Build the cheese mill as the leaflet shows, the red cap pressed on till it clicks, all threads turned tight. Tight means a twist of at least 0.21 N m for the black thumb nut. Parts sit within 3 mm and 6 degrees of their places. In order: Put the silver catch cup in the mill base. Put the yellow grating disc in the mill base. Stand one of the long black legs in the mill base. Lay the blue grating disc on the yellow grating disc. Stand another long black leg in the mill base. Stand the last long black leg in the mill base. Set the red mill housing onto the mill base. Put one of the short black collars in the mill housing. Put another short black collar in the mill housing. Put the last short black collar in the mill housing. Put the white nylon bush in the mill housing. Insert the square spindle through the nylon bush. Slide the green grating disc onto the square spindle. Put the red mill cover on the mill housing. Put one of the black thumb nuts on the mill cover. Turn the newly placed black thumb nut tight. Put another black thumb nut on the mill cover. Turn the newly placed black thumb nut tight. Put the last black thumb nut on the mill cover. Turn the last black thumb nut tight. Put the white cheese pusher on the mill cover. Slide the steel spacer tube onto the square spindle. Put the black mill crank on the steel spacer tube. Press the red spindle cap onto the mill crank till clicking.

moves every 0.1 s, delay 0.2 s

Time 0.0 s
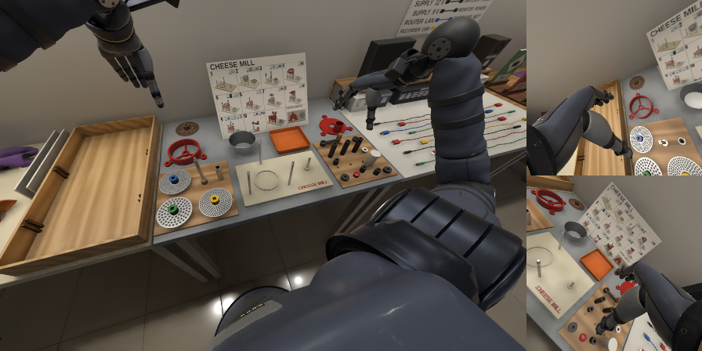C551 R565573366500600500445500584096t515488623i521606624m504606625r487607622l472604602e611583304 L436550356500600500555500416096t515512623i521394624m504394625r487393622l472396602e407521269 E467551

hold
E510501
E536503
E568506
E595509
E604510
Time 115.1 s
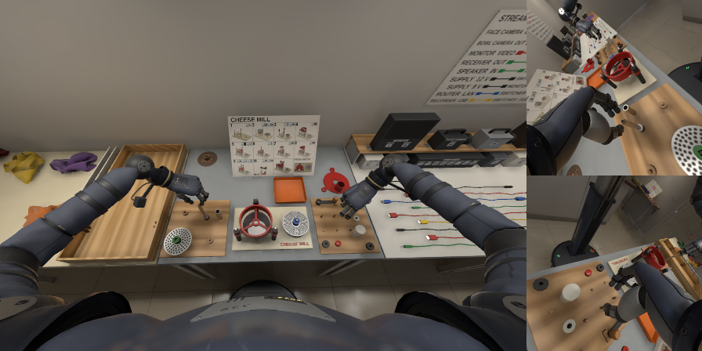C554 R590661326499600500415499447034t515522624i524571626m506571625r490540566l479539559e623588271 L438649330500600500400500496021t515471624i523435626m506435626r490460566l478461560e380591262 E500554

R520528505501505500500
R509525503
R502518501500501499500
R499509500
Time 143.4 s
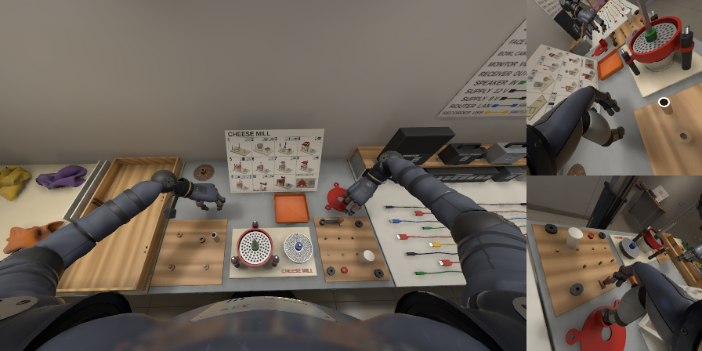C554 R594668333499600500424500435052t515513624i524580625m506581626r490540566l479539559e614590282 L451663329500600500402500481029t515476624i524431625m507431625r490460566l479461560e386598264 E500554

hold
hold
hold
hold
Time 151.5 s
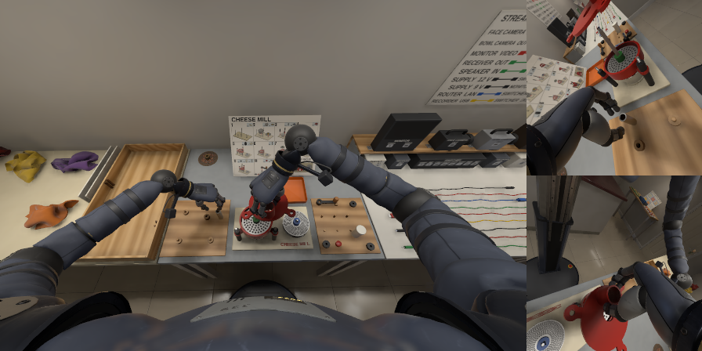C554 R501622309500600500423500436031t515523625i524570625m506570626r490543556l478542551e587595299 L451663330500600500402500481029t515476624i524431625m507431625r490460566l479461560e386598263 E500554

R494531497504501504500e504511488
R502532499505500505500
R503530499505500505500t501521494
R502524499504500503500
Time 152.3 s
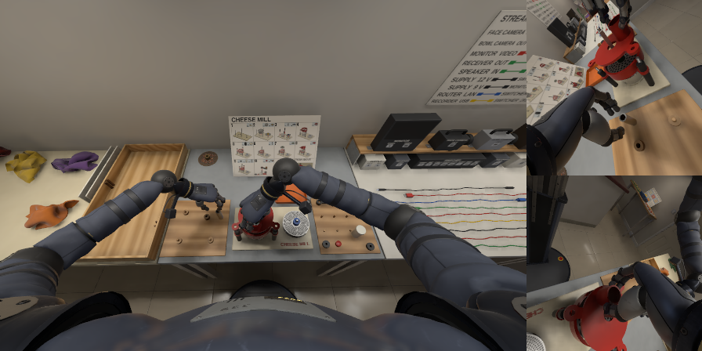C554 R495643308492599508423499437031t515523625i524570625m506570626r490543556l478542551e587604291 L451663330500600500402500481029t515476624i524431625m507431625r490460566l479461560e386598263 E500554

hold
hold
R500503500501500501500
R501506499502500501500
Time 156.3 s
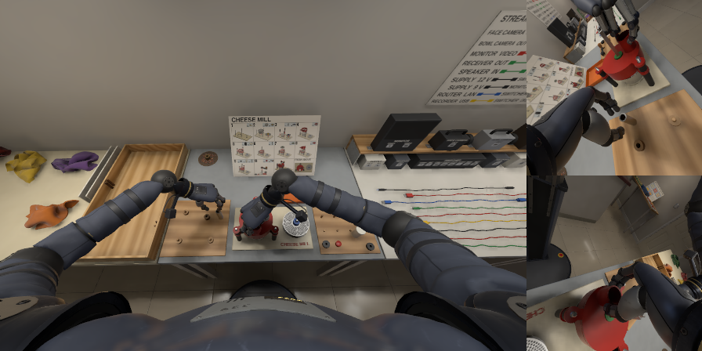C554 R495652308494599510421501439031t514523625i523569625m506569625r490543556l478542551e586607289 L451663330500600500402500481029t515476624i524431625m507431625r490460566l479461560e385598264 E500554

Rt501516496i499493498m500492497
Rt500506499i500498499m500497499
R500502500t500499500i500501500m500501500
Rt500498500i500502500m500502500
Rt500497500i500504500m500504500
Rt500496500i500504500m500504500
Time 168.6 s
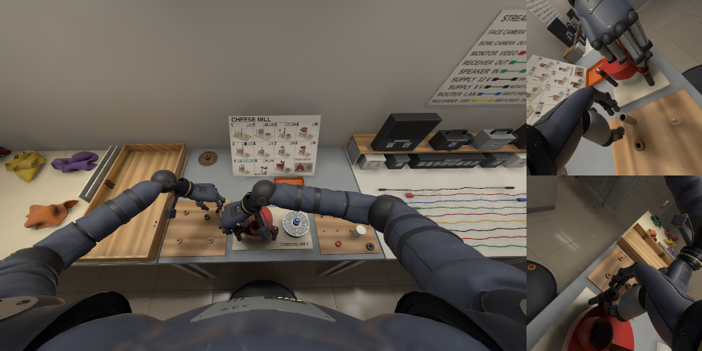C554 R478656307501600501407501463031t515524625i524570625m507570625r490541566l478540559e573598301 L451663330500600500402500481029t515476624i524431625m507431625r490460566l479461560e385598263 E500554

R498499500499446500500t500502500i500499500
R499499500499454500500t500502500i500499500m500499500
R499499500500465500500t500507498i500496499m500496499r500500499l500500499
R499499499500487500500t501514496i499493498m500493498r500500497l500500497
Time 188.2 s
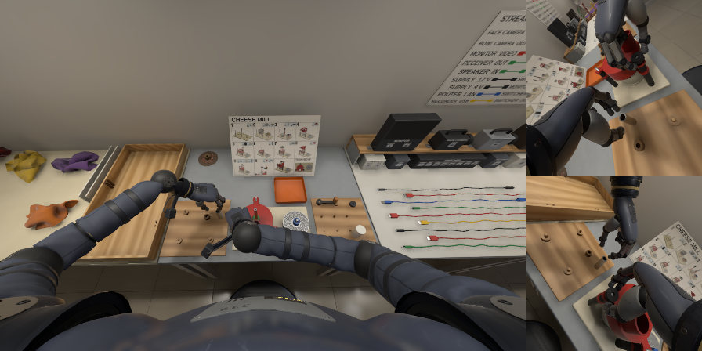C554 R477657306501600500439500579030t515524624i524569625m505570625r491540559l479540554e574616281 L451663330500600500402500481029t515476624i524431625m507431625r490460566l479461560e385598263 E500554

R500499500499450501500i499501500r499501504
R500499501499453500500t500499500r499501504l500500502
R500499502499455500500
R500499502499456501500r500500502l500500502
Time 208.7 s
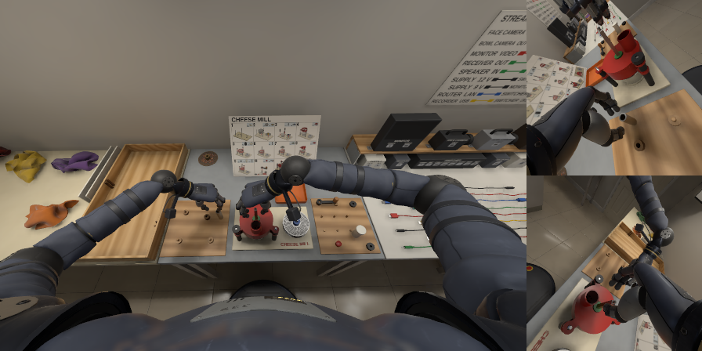C554 R500632314499600501400499493035t515522624i524572625m507572626r490540566l478539560e601583299 L451663330500600500402500481029t515476624i524431625m507431625r490460566l479461560e385598263 E500554

R550496516500504500500e536482476
R550499515499504500500
R550501516500505500500
R550504516500505499500
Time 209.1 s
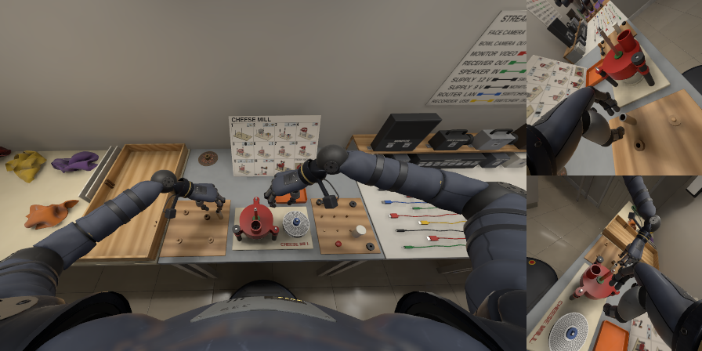C554 R522629321499600500400499500035t515522624i524572625m507572626r490540566l478539560e617576288 L451663330500600500402500481029t515476624i524431625m507431625r490460566l479461560e386598263 E500554

R550506515500504499500
R550508515500504500500
R550510515499505500500
R549512516499505500500
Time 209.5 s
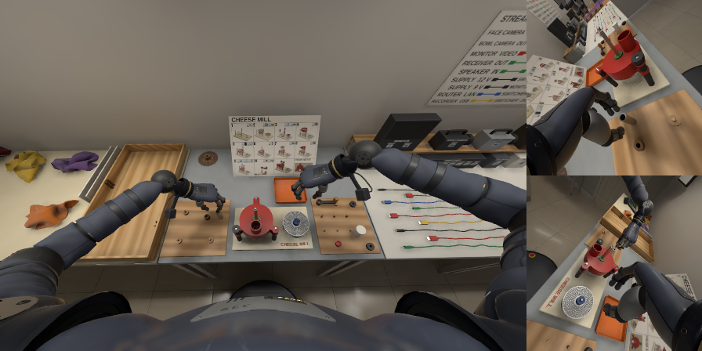C554 R544632328499600501400499507035t515522624i524572625m507572626r490540566l478539560e627572277 L451663330500600500402500481029t515476624i524431625m507431625r490460566l479461560e386598263 E500554

R548514515500504499500
R548516515500504499500e507495489
R547519515500504500500e505497491
R546521515500504500500e502501494
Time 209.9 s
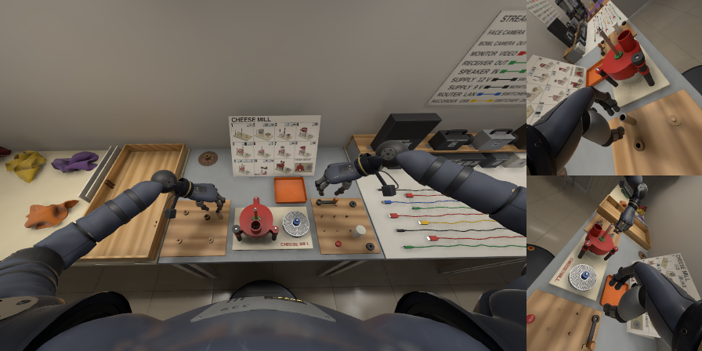C554 R565637334499600500401499513035t515522624i524572625m507572626r490540566l478539560e631570270 L451663330500600500402500481029t515476624i524431625m507431625r490460566l479461560e385598263 E500554

R545523514500504499500
R544526513500504499500
R542530513500504500500
R539533513501504500500
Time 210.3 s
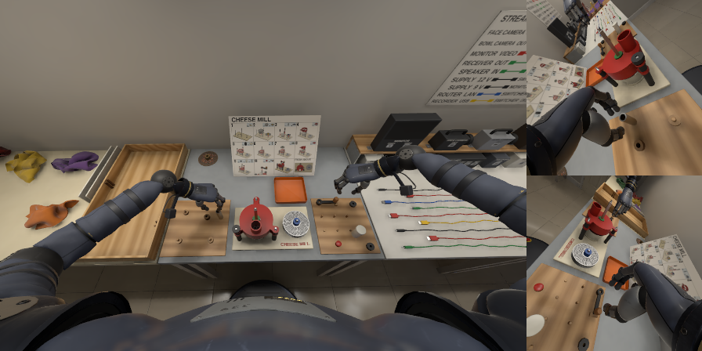C554 R585648341499600500402499519035t515522624i524572625m507572626r490540566l478539560e631572269 L451663330500600500402500481029t515476624i524431625m507431625r490460566l479461560e385598263 E500554

R534537511500503499500
R530540509500502499500
R522541507500502499500
R514539505
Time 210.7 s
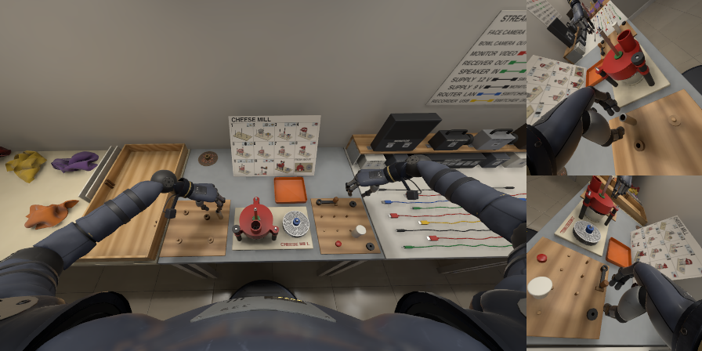C554 R600663346499600500403499524035t515522624i524572625m507572626r490540566l478539560e625580274 L451663330500600500402500481029t515476624i524431625m507431625r490460566l479461560e385598263 E500554

R507530503
R503520500e489509509
R501509500e495502504
Re499500501
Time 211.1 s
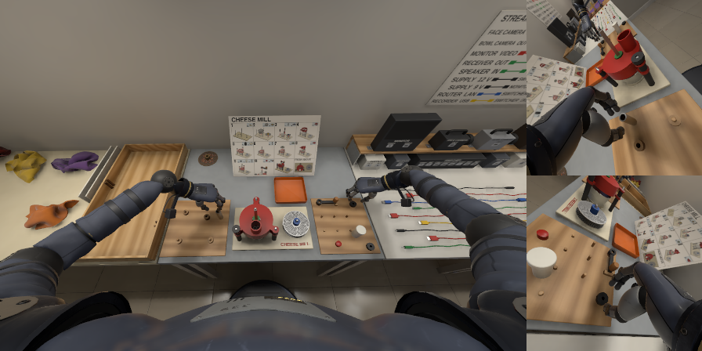C554 R604677347499600500403499525035t515522624i524572625m507572626r490540566l478539560e617588279 L451663330500600500402500481029t515476624i524431625m507431625r490460566l479461560e386598263 E500554

hold
hold
R499509500500501500500
R499518499t500505500i500496500m500495500
R499519499
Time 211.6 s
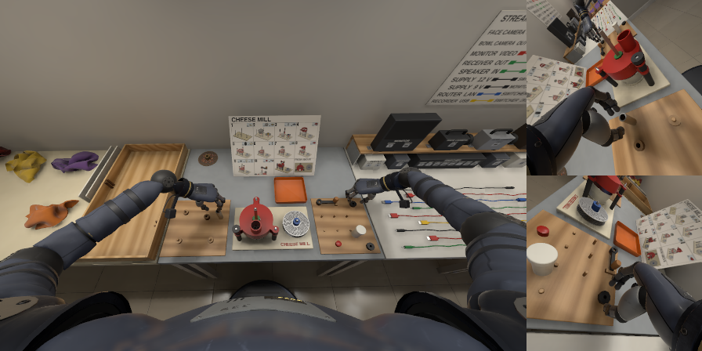C554 R605678347500600500403500525035t515522624i524572625m507572626r490540566l478539560e616589280 L451663330500600500402500481029t515476624i524431625m507431625r490460566l479461560e385598263 E500554

R499514500t500505500i500495500m500494500
R499507500t500505500i500495500m500494500
Ri500495500m500494500
Rt500499500i500498500m500500499
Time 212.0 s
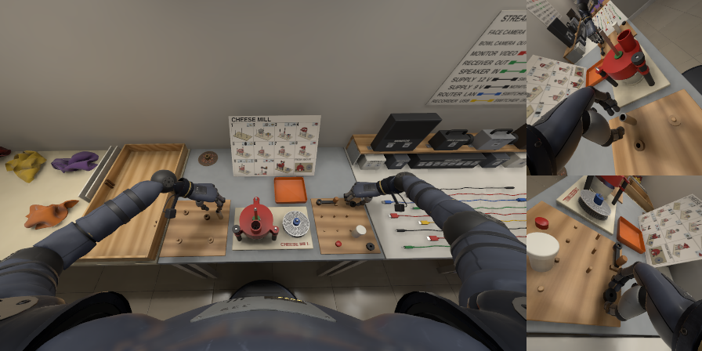C554 R604685347499600500403499526026t515526625i524567625m507567626r490540566l478539560e611593282 L451663330500600500402500481029t515476624i524431625m507431625r490460566l479461560e386598263 E500554

Rt500506498m500497498
Rt501512497i499497499m499495498r500500497l501501498
Rt502517495i499495498m499493497
R500498500t501515496i499494498l501501497
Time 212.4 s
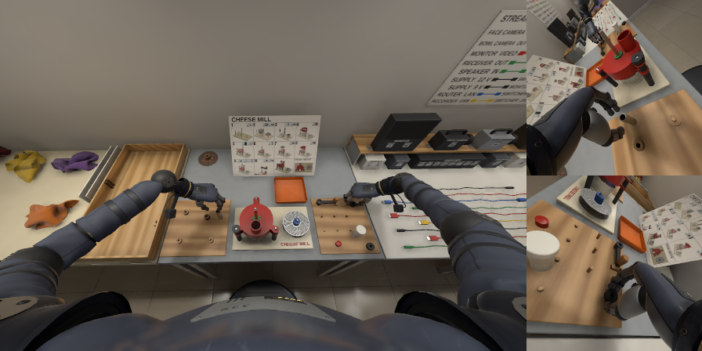C554 R604685347500600500403500526024t515527624i524566626m507565625r490540566l478539559e611593282 L451663330500600500402500481029t515476624i524431625m507431625r490460566l479461560e386598263 E500554

R499489500i499493498m500492497r500500497l501500498
R496478500500499500500l501500498
R483469498500496499500r500500497l500500498
R468466497500494498500e523476489
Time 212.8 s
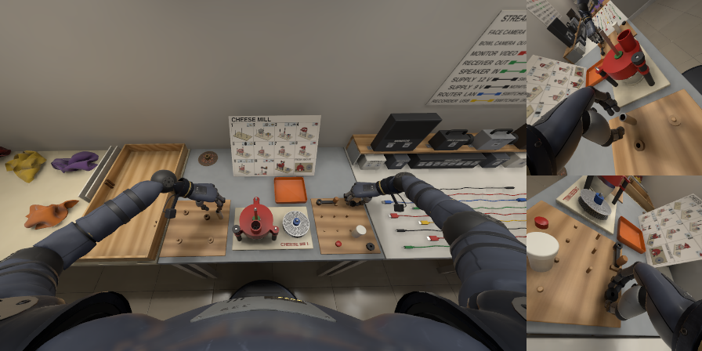C554 R604682347500600500403500526022t515529624i524566625m506565625r490540562l479540556e615590280 L451663330500600500402500481029t515476624i524431625m507431625r490460566l479461560e386598263 E500554

R457468496500492498500r500501497l500500498
R452473496499490498500
R449477496499490497500r500501497l500501498
R448480496499490497500
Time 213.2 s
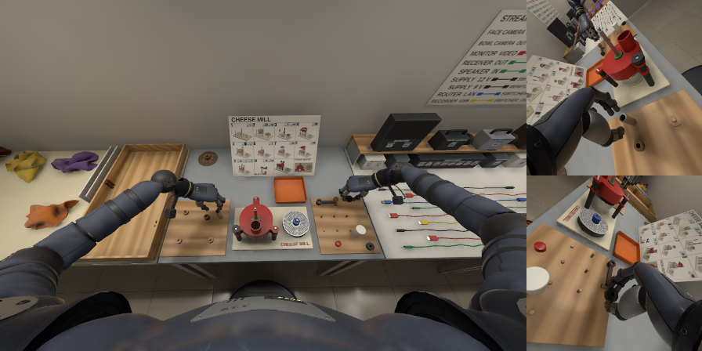C554 R589668346503600500401503516022t515528624i524565625m506565625r490541559l479540554e622582278 L451663330500600500402500481029t515476624i524431625m507431625r490460566l479461560e385598264 E500554

R448482496500490497500e493494515
R448483496500489497500r500501499l500501498e489495519
R447484495500489497500e486498521
R446486495500489497500e482501522
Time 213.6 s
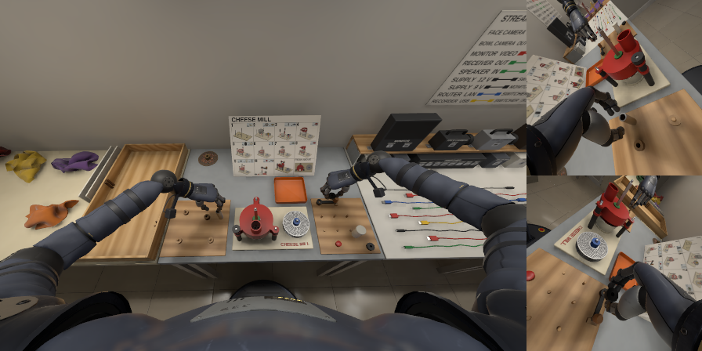C554 R567660344508600501400508500022t515528624i524565625m506565625r490541557l478541552e619579283 L451663330500600500402500481029t515476624i524431625m507431625r490460566l479461560e386598263 E500554

R446487496500489497500e478502524
R446488496500490498500e474501526
R446489495500490497500
R446489495501489497500
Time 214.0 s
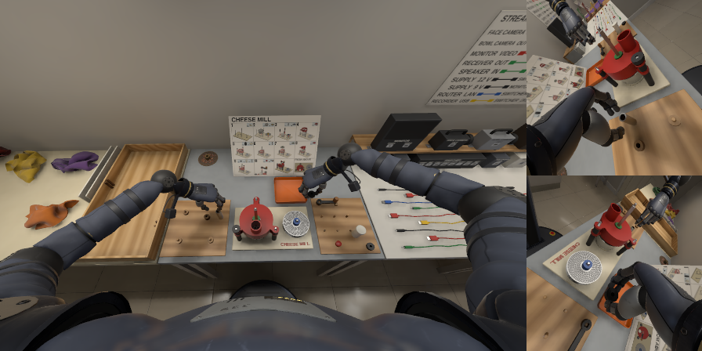C554 R544654342513599503402513484022t515528624i524565625m506565625r490542556l478542551e610579294 L451663330500600500402500481029t515476624i524431625m507431625r490460566l479461560e386598263 E500554

R446491495501489497500
R446492495501489497500
R445494496501489497500
R446496495501489497500e453498522
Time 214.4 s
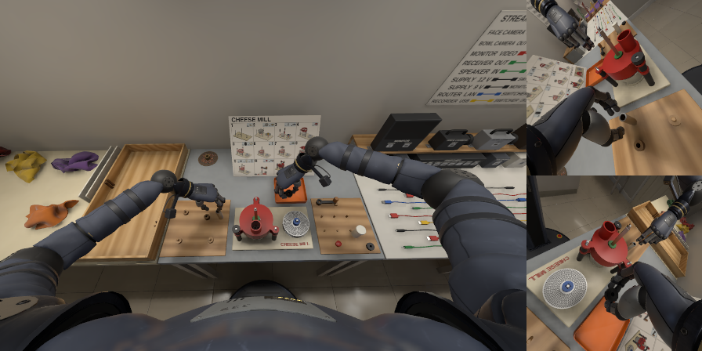C554 R520650340517598506407518468022t515528624i524565625m506565625r490542556l478542551e594581305 L451663330500600500402500481029t515476624i524431625m507431625r490460566l479461560e386598263 E500554

R451499495502491497500
R459502496502492498500t499513496i499493498m500493498r500501499
R474507497501494499500
R487510499
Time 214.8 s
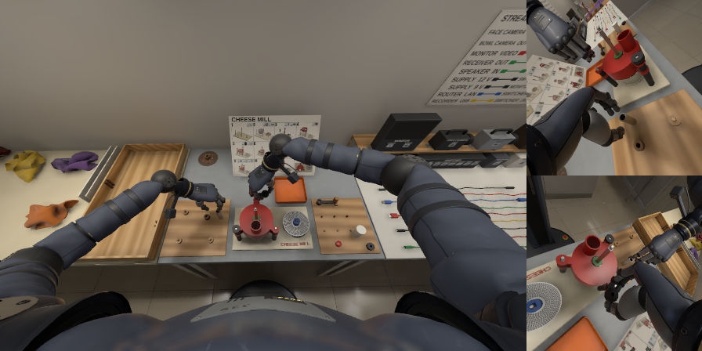C554 R498648338520597511414523455022t515528624i524565625m506565625r490542556l478542551e575581312 L451663330500600500402500481029t515476624i524431625m507431625r490460566l479461560e386598263 E500554

R496507500
hold
Rt502513497m500492497
hold
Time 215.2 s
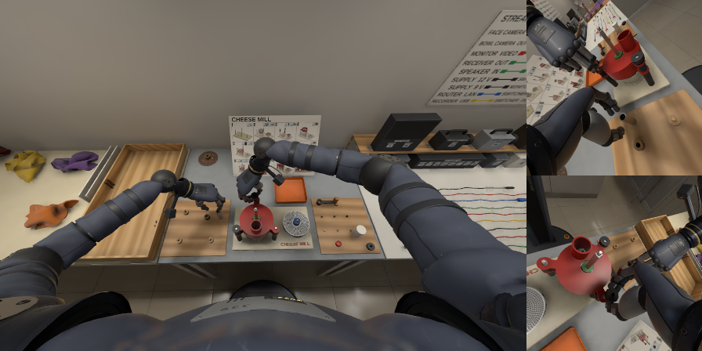C554 R493651337521597512416524452022t513529624i524565625m506565626r490543556l478542550e570582312 L451663330500600500402500481029t515476624i524431625m507431625r490460566l479461560e386598263 E500554

R500500499
R501503498501499500500
R502507497502498501500
R504506499
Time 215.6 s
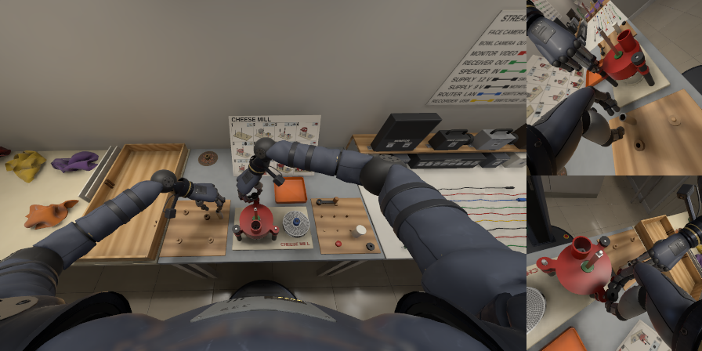C554 R493652337520597512416524452022t514528624i524565625m506565625r490543556l478542550e571582312 L451663330500600500402500481029t515476624i524431625m507431625r490460566l479461560e386598263 E500554

R505502502500500501500
R505500503497500506500
R505501503494500511500
R505502503492500513500
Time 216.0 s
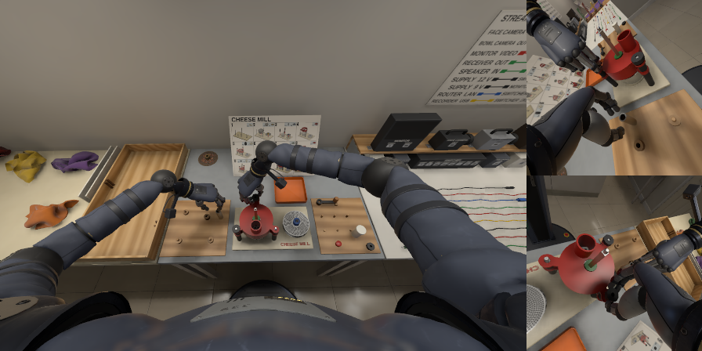C554 R494653337518597513416522451022t514528624i524565625m506565625r490543556l478542550e573584311 L451663330500600500402500481029t515476624i524431625m507431625r490460566l479461560e386598263 E500554

R505503502492500513500
R503504501494500508500t503514496
R501504501497500502500
hold
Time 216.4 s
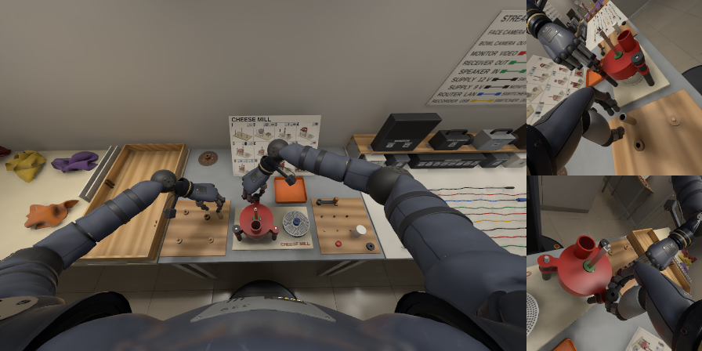C554 R495654338499600502414501450022t514529624i524565625m506565625r490543556l478542550e576589307 L451663330500600500402500481029t515476624i524431625m507431625r490460566l479461560e385598263 E500554

hold
hold
hold
R500501499t501513497m500493498
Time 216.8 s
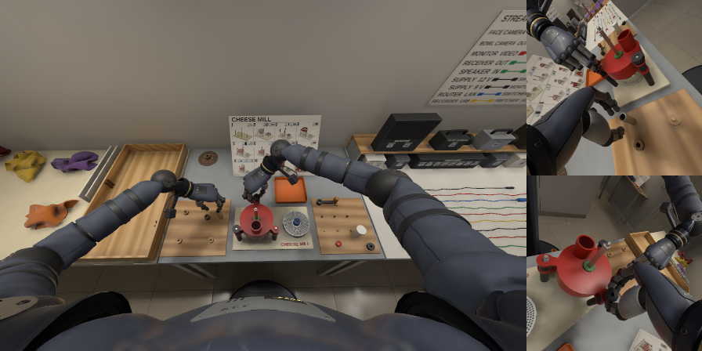C554 R495655338499600501414500450022t515529624i524565625m506565625r490543556l478542550e576589307 L451663330500600500402500481029t515476624i524431625m507431625r490460566l479461560e386598263 E500554

R499503500499502500500
R500503500499511500500t501512497
R500501499500522500500t502511497i498494499e519500494
R501500499500532500500t502510498m500494499
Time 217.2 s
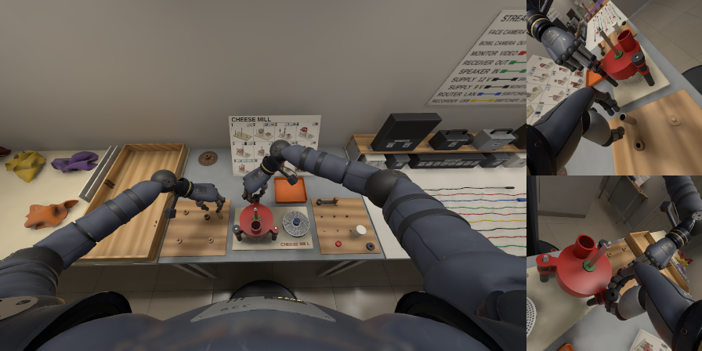C554 R494655338499600500412499452022t515528624i524565625m506565625r490543556l478542550e577590306 L451663330500600500402500481029t515476624i524431625m507431625r490460566l479461560e386598263 E500554

R501501499500539500500i499495499m500495499e527504487
R501501499500541500500t502509498
R501501499500540500500t502507499i499496499m500496499
R501501499500540500500t502504499i499497499m500497498r500500501l501500501e510516483
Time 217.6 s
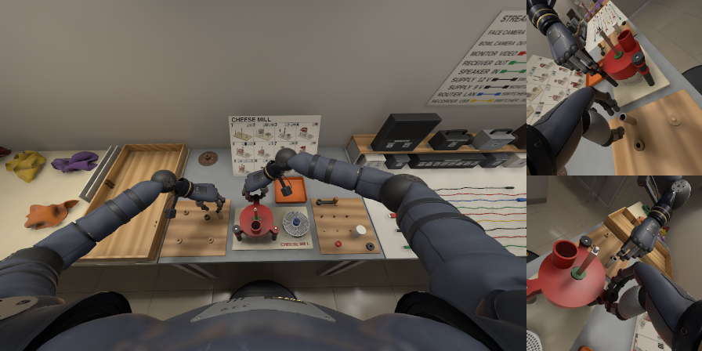C554 R494656338500600500400500501022t514528624i524565625m506566626r490543556l478542550e587591302 L451663330500600500402500481029t515476624i524431625m507431625r490460566l479461560e386598263 E500554

R500501498500541500500t502503499i499498499r500499503l501499503
R500501499500544500500i500499500m500497499r500499504
R500501499500548500500t503505499i500497499m500496499r500499504l500499503
R500500499500551500500t503509498i499495499m500494498r500499501
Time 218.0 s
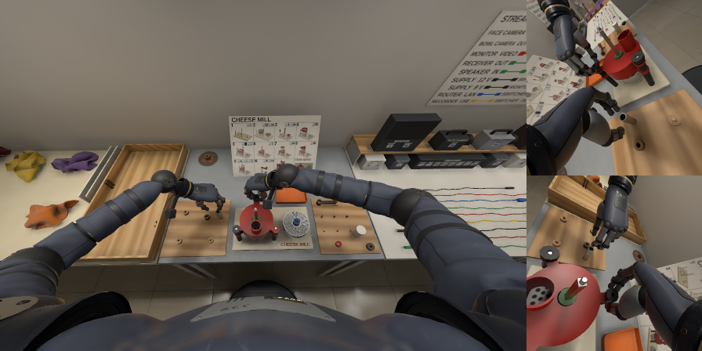C554 R494656337500600500418500558023t514528624i524566625m506566625r490542558l479541552e588600294 L451663330500600500402500481029t515476624i524431625m507431625r490460566l479461560e386598263 E500554

R500501499500553500500t503514497i499492498m500491497r500500499l500500499
R500501499500554500500r500501497l500501498e454527484
R500500499500548499500t501506499i499496499m500496499r500500499l500500499
R500500499500537499500t500499500i500501500m500501500r500500502l500500501
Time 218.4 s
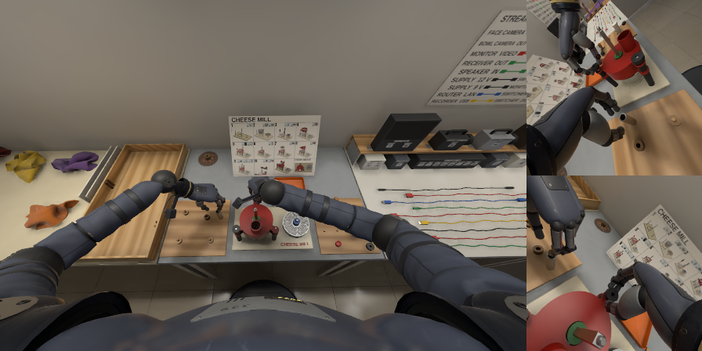C554 R494656338498600500481500598022t515529624i524566625m507566625r490542559l478540553e574614285 L451663330500600500402500481029t515476624i524431625m507431625r490460566l479461560e386598263 E500554

R500500499500517499500t500499500m500502500r500500502
R500500499500493499500t500498500i500503500m500503500r500500501
R501501500500472499500t500497500i500503500m500503500e528490508
R501501500500456499500i500503500
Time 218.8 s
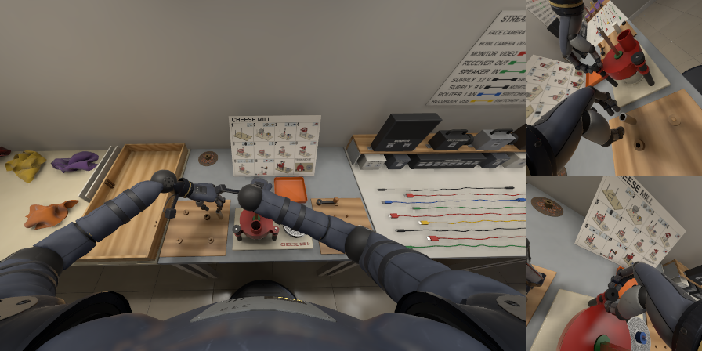C554 R494656337499600501520500598025t515527624i524567625m507568626r490542560l478541554e567617283 L451663330500600500402500481029t515476624i524431625m507431625r490460566l479461560e386598263 E500554

R501500500500447499500m500502500r500499501l500499501
R500499499500444500500t500499500r500500502l500500502e543469520
R500499500500446501500r499500503
R501499500500451501500t501499500m500499500r499500503l501500502
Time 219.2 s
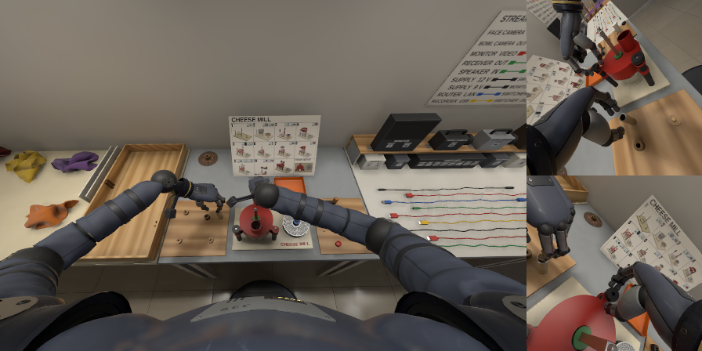C554 R494656337500600500455500589031t514525624i524570625m507571626r490541560l478540554e583607290 L451663330500600500402500481029t515476624i524431625m507431625r490460566l479461560e385598263 E500554

R501499501500455501500r500500502l500500502
R500499501500458500500r500500502
R500499502500461500500r500500502l500500502
R500499502499461500500
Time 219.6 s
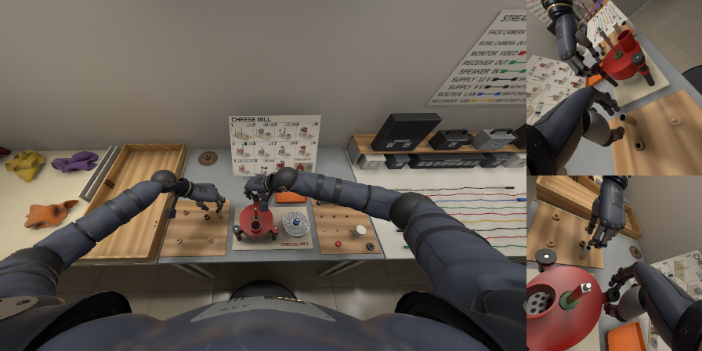C554 R494656337500600501407500537032t515524624i524571625m507570626r490541563l478540557e589592300 L451663330500600500402500481029t515476624i524431625m507431625r490460566l479461560e385598263 E500554

R500499501499459501500r500499501
R499499500500457501500t500501500i499499500m500498500r500499501l501499501
R499500500500453500500t500503499i499498499m499497499
R499499500500448500500t500509498i499495499m499495498r500500499l501499499
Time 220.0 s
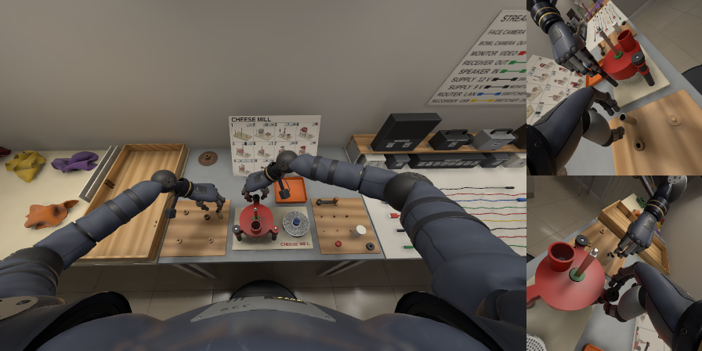C554 R495656338500600500402500478032t515524624i524571625m507570626r490541565l478540559e581589306 L451663330500600500402500481029t515476624i524431625m507431625r490460566l479461560e386598263 E500554

R499499500500452500500t500504500i500495500m500499500r500500501l500500501
R499499500500463500500t500499501i500497501r500500501l500500501
R499499500500484500500i500502500r500500501l500500501
R500500499500508499500t499506499i500500499m500497499r500500499l500500499e508499500
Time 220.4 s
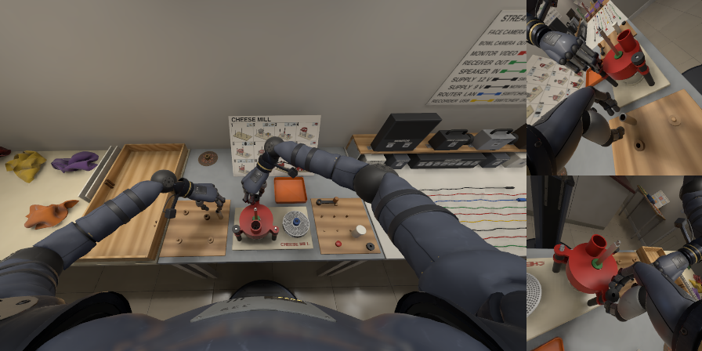C554 R495656338499600500440499420024t516527624i523566625m506567625r490540566l479539559e562586311 L451663330500600500402500481029t515476624i524431625m507431625r490460566l479461560e386598263 E500554

R501501499500530499500t500513497i500497499m500494498r500500497l501500497
R502501500500546499500t500516496i500495499m499493498
R501500499500550500500t502515496i499495499m499494498r500500497l501501497
R501500499500547501500r500500497e542502486
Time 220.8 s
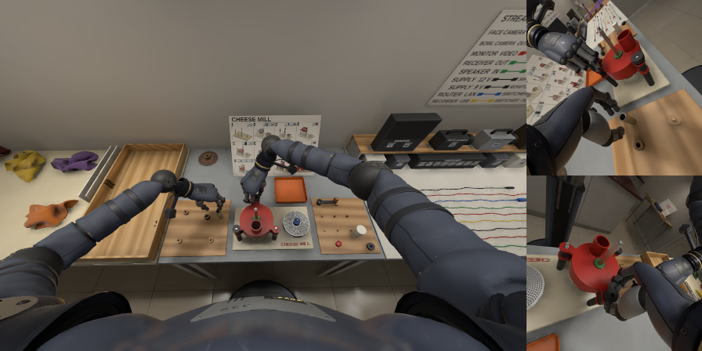C554 R494656338500600500418500443023t514528624i524566625m506566625r490540564l479539557e572588308 L451663330500600500402500481029t515476624i524431625m507431625r490460566l479461560e386598263 E500554

R501500499500544501500t503516496i499492499m500490497l501500498
R500500499500541500500t503515496i499492498r500500497l500500498e525503487
R500500499500539500500l500500498
R500501498500538501500t503514496i499493498m500492497r500501497l500500498
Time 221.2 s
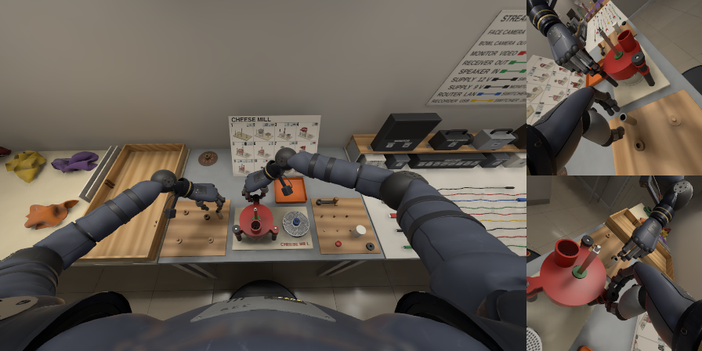C554 R495656338500600500400500498022t514529624i523565625m506566625r490540562l479540555e587589303 L451663330500600500402500481029t515476624i524431625m507431625r490460566l479461560e386598263 E500554

R500501498500539501500t502512497i499495499m500493498r500501497l500501498
R500500499500542500500t502510497m500494498l500501498
R500500499500546500500t502509498i500496499m500495498r500501498
R500501499501551500500t502508498l500501499
